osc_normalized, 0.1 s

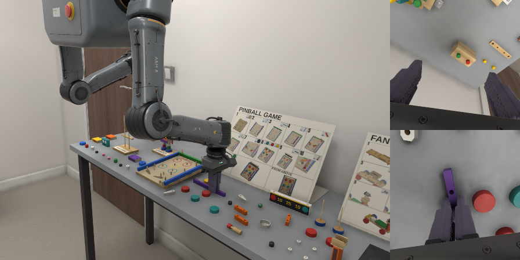R 301 -272 16, 0 0 -100, -100 0 0, 9. L 434 302 251, 22 7 -97, -43 90 -3, 94. Base. Camera -486 -938 536, 68 67 -28, 71 -71 3

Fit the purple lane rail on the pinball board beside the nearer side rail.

[-0.002, 0.004, 0.050, 0.000, 0.000, -0.015, 1.00, 0.000, 0.000, 0.000, 0.000, 0.000, 0.000, -1.00, 0.000, 0.000, 0.000]
